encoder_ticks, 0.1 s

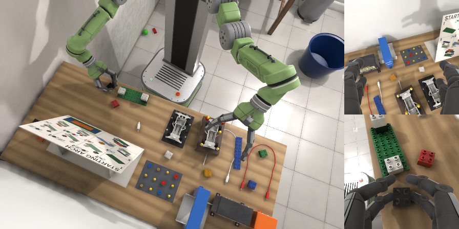R joints 5 2 47 29 69 -97 22, 543 -81 29, 6 63 -78, 100 -10 0, 15, tips 18 -17 144, 18 14 144, -18 21 146, -18 -22 145. L joints 45 15 60 50 74 -116 86, 599 512 361, 68 -12 -72, -18 -98 0, 126, tips 18 74 147, 18 -74 147, -18 -74 147, -18 74 147. Torso joints 788. Base. Camera 861 418 1088, -31 -14 -94, -52 85 5
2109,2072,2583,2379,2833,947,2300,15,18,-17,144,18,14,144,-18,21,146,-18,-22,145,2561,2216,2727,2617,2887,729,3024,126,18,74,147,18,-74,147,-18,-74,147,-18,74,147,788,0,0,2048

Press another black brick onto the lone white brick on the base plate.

2109,2072,2583,2379,2833,947,2300,20,18,-21,146,18,21,147,-18,21,146,-18,-21,146,2561,2216,2727,2617,2887,730,3024,126,18,74,147,18,-74,147,-18,-74,147,-18,74,147,788,0,0,2048
